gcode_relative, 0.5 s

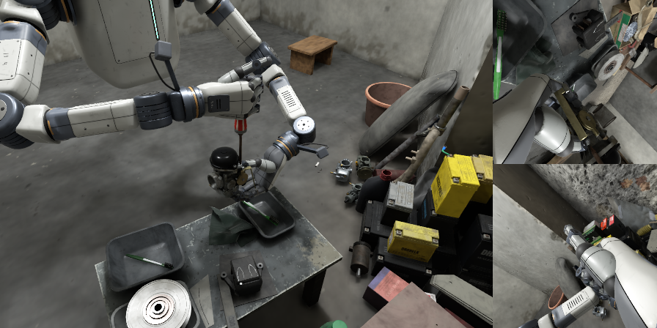R 388 138 632, -50 87 -6, 87 50 0, 0, tips 67 94 80, 22 42 70, 5 41 71, -11 37 69, -29 45 73. L 430 63 404, -10 -97 23, -18 24 95, 50, tips 12 -14 124, 23 -70 125, 5 -87 125, -17 -85 121, -26 -73 108. Camera 901 -217 916, -64 42 -64, 56 83 -2

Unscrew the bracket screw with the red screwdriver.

T1 G91 G1 X33.6 Y10.7 Z3.8 A1.1 B-0.3 C-27.4 S0.0
T2 G91 G1 X3.6 Y-0.3 Z-1.3 A0.4 B-0.1 C13.1 S34.9
